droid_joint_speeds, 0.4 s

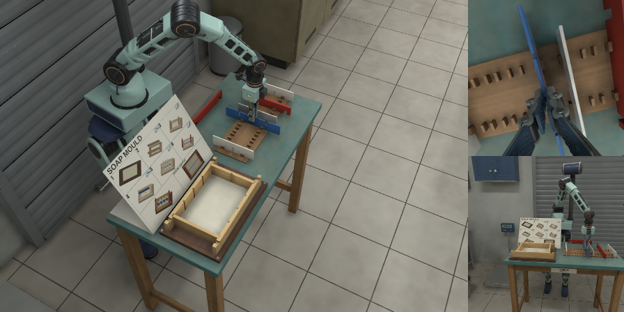R joints -18 43 29 105 -30 41 55, 399 315 59, -1 0 -100, -15 99 0, 4. Torso joints 388. Base. Camera 1171 -824 1395, -40 52 -76, 80 60 -1

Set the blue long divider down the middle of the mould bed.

[0.06, -0.12, 0.06, 0.01, 0.09, 0.11, -0.05, 1.00, 0.000, 0.000, 0.000, 0.000]
